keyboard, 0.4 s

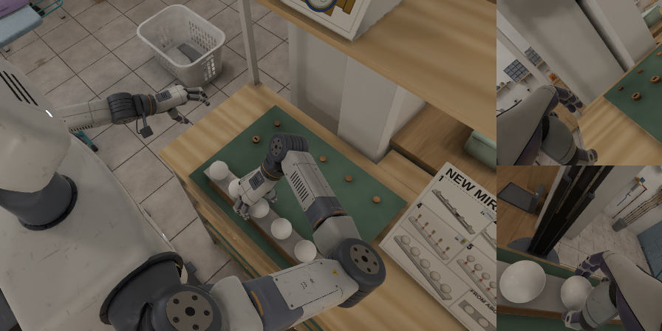R -81 946 439, 0 100 1, -91 1 -42, 60, tips 15 9 124, 24 84 125, 7 84 125, -10 40 66, -21 39 59. L -264 886 740, 41 89 23, -77 47 -43, 71, tips 15 -4 124, 23 -90 125, 6 -90 125, -10 -40 66, -21 -39 60. Base. Camera 1022, -10 85 52, 99 12 0

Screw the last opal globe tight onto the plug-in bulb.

R> d1 r1 q40 x27 thumb 0 12 0 index 0 -12 0 middle 0 -13 0
